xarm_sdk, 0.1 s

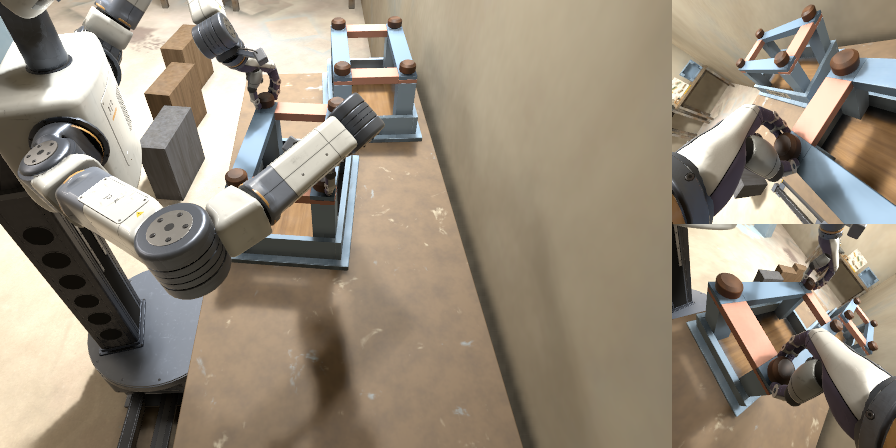R 515 -227 220, 0 -1 -100, -18 98 0, 39, tips 15 20 124, 24 74 126, 6 75 125, -10 40 61, -21 39 55. L 443 107 221, 0 0 -100, -73 -69 0, 39, tips 16 -20 124, 24 -74 126, 6 -74 125, -10 -41 61, -21 -40 55. Camera 380 -898 821, 16 67 -73, 97 -24 -1
right.set_servo_cartesian([514.5, -226.8, 220.1, -179.7, -0.3, -169.3])
right.set_gripper_position(347)
right.move_thumb(14.9, 20.0, 124.0)
right.move_index(23.6, 73.7, 125.5)
right.move_middle(6.3, 74.6, 125.3)
right.move_ring(-9.6, 40.3, 61.3)
right.move_little(-20.7, 39.1, 55.0)
left.set_servo_cartesian([442.7, 107.4, 221.0, -179.8, 0.1, -46.6])
left.set_gripper_position(349)
left.move_thumb(16.3, -19.6, 124.3)
left.move_index(24.1, -73.7, 125.6)
left.move_middle(6.2, -74.1, 125.0)
left.move_ring(-9.7, -40.7, 61.3)
left.move_little(-20.6, -39.8, 55.3)

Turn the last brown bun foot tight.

right.set_servo_cartesian([514.3, -227.7, 220.1, -179.7, -0.3, -195.8])
right.set_gripper_position(219)
right.move_thumb(15.2, 29.0, 122.8)
right.move_index(22.7, 68.3, 125.0)
right.move_middle(6.2, 68.0, 124.0)
right.move_ring(-9.6, 40.3, 58.3)
right.move_little(-20.6, 39.1, 53.0)
left.set_servo_cartesian([443.0, 108.4, 221.0, -179.8, 0.1, -73.1])
left.set_gripper_position(216)
left.move_thumb(15.7, -29.4, 123.0)
left.move_index(23.5, -67.5, 125.0)
left.move_middle(6.3, -68.9, 123.9)
left.move_ring(-9.7, -40.7, 58.3)
left.move_little(-20.9, -40.2, 54.2)
